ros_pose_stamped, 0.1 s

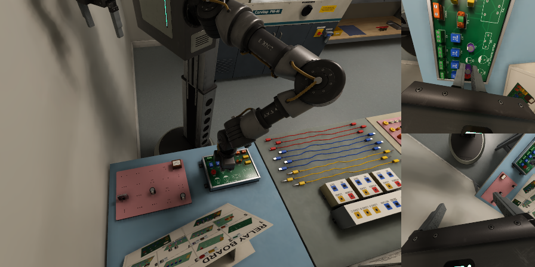R 355 61 513, 0 0 -100, -34 94 0, 110. L 211 519 74, 0 0 -100, 57 82 0, 15. Camera 560 717 813, -43 -42 -80, -74 67 5
right_pose: {position: {x: 0.3549, y: 0.0611, z: 0.5134}, orientation: {x: -0.173, y: 0.985, z: 0.000, w: 0.000}}
right_gripper: {position: 0.1100}
left_pose: {position: {x: 0.2113, y: 0.5189, z: 0.0745}, orientation: {x: 0.300, y: 0.954, z: 0.002, w: 0.001}}
left_gripper: {position: 0.0148}

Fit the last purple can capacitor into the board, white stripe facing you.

right_pose: {position: {x: 0.3553, y: 0.0609, z: 0.5133}, orientation: {x: -0.172, y: 0.985, z: -0.001, w: 0.000}}
left_pose: {position: {x: 0.2066, y: 0.5226, z: 0.0652}, orientation: {x: 0.250, y: 0.968, z: 0.001, w: 0.001}}
left_gripper: {position: 0.0107}
